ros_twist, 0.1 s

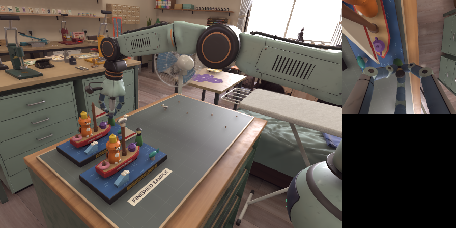R 728 121 81, 14 5 -99, 78 -62 7, 8, tips 0 -11 144, 11 7 145, -6 10 143. Base. Camera 146 551 433, 51 -74 -44, -80 -60 6

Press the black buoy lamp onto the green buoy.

twist: {linear: {x: 0.000, y: 0.000, z: 0.090}, angular: {x: 0.00, y: 0.00, z: 0.00}}
gripper: {position: 0.036}
thumb: {thumb_x: 0.000, thumb_y: 0.000, thumb_z: 0.000}
index: {index_x: 0.000, index_y: 0.000, index_z: 0.000}
middle: {middle_x: 0.000, middle_y: 0.000, middle_z: 0.000}
cmd_vel: {linear: {x: 0.000, y: 0.000}, angular: {z: 0.00}}
